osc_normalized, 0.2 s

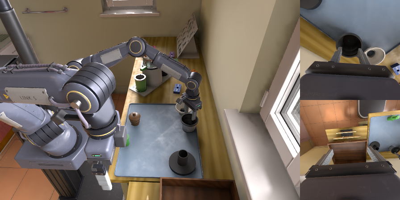R 389 -420 478, 0 0 -100, 0 100 0, 110. L 648 118 111, 0 0 -100, -57 82 0, 51. Base. Camera 519 -694 909, -8 76 -65, 100 7 -5

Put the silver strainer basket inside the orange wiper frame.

[0.000, 0.000, 0.000, 0.000, 0.000, 0.000, -1.00, 0.000, -0.021, -0.105, 0.000, 0.000, 0.000, 0.08, 0.000, 0.000, 0.000]
